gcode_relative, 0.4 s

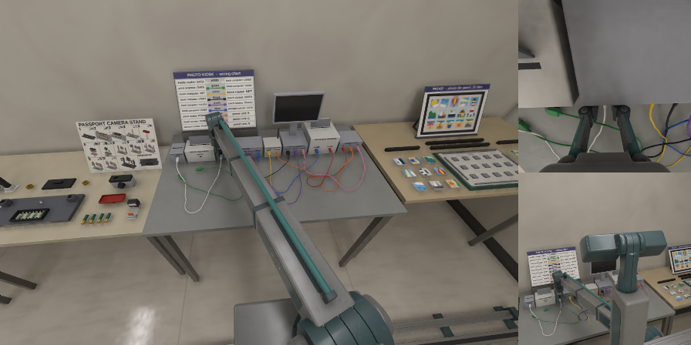R 887 295 904, 4 0 -100, 0 -100 0, 20. Base. Camera 34 162 1659, 68 -7 -73, -10 -100 0

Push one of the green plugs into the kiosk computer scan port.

G91 G1 X-7.0 Y-0.5 Z12.0 A0.0 B0.0 C0.0 S27.5
